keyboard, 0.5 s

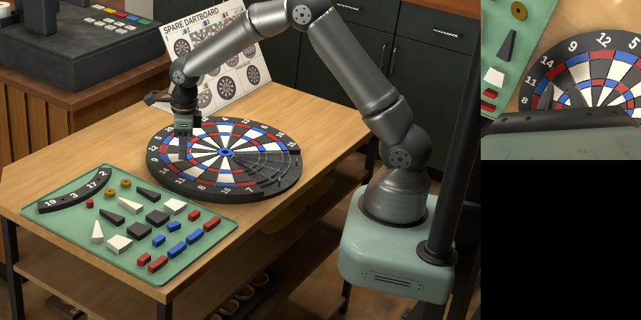R -84 953 1669, 0 100 0, -6 0 100, 27. Base. Camera 1029, 3 50 86, 100 -7 0

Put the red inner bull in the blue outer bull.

> a94 s77 e1
